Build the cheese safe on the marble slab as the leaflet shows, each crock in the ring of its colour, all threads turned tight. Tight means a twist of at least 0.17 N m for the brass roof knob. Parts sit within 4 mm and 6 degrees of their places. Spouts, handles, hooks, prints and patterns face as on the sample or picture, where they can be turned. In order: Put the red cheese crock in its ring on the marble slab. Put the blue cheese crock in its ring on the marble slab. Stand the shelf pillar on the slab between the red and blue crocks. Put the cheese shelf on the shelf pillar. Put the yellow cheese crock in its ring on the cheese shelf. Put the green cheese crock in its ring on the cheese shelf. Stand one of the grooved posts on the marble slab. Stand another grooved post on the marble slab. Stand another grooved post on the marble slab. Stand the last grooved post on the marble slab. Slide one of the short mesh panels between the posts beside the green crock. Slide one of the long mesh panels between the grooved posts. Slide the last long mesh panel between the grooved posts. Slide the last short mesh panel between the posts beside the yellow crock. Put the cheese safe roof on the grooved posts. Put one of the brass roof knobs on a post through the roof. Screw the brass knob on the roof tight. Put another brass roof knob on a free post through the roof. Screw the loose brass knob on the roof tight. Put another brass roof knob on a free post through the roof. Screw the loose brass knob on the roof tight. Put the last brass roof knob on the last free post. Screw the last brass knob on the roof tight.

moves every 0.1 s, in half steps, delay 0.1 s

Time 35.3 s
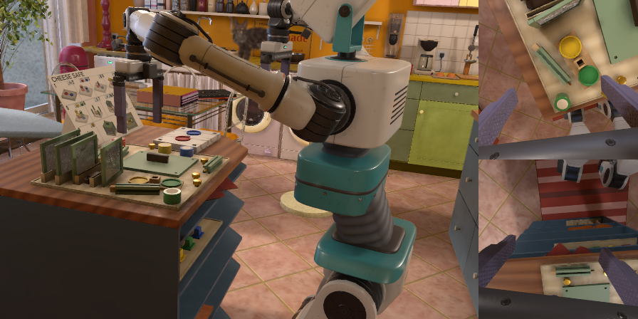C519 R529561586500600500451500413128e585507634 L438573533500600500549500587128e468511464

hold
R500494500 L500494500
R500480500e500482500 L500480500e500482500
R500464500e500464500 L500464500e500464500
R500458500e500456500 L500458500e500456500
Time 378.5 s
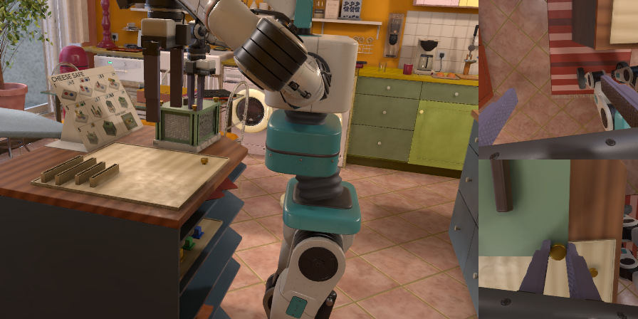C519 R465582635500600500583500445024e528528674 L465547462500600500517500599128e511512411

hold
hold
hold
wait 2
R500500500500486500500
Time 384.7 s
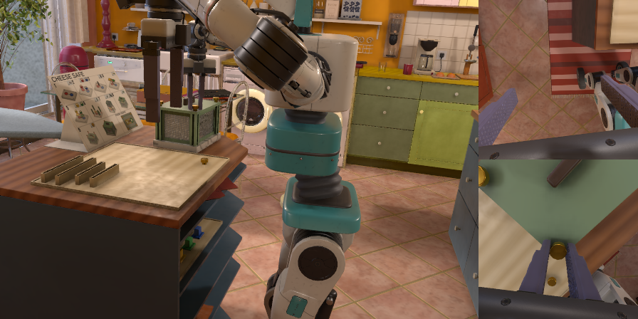C519 R465582635499600500600501507024e528528674 L465547462500600500517500599128e511511411

R500500500501602498510
R500500500500574500507
R500500500500544500500
R501500498498520499500
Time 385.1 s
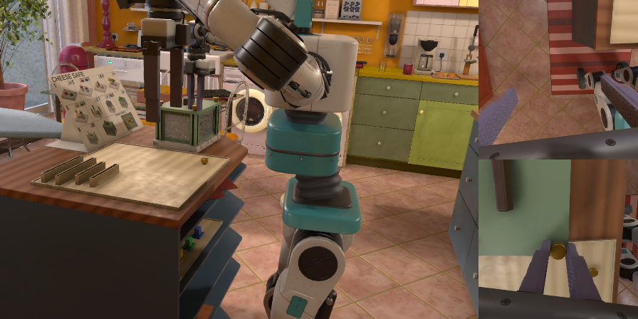C519 R465582635499600500584501445035e528528674 L465547462500600500517500599128e511511411

hold
hold
hold
hold
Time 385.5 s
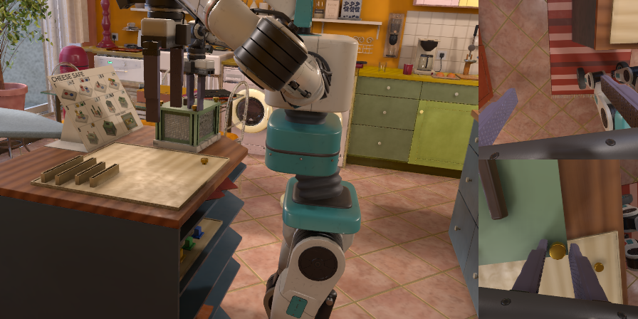C519 R465582635500600500581500441031e528528674 L465547462500600500517500599128e511511411

hold
R499498502500486500500
R500498503500468500500
R500500500500438500500
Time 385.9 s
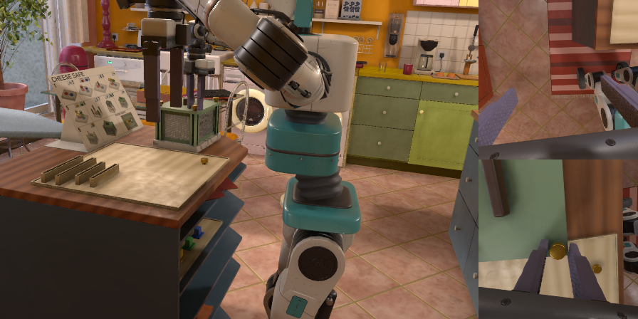C519 R465581635500600500585500447031e528528674 L465547462500600500517500599128e511511411

R500500500502410501500e504496501
R500500500502398501500
R500498500500394500500
R500500500500394500500
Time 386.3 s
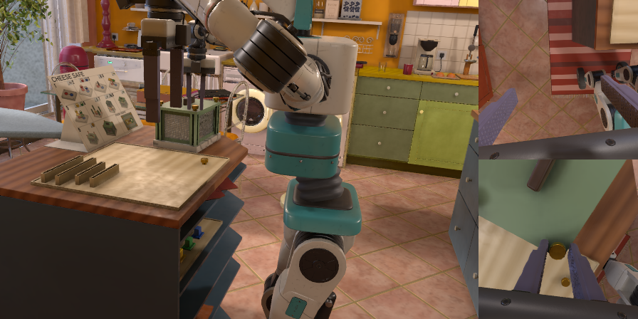C519 R465581635500600500597500523031e528528674 L465546462500600500517500599128e511512412

R500502500500394500500
R500500500500394500500
R500500500500396500500e500496500
R500500500500396500500
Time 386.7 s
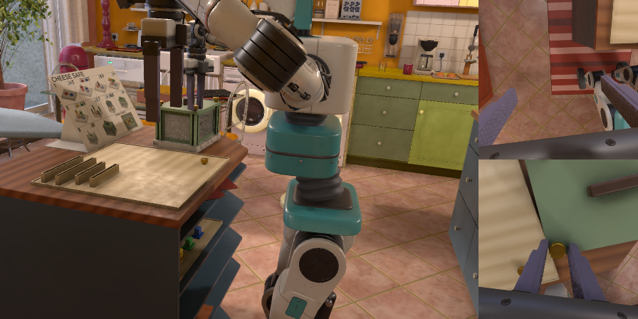C519 R465581635500600500551500586031e528529674 L465546462500600500517500599128e511512411

R500500500500394500500
R500500500500394500500
R500500500500394500500
R500500500500394500500
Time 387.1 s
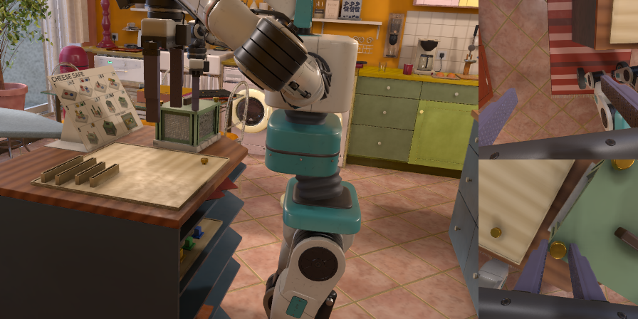C519 R465581635500600500472500596031e528529674 L465547462500600500517500599128e511511411

R500500500500396500500e498498499
R500500500500396500500
R500500500500394500500
R500500500500394500500
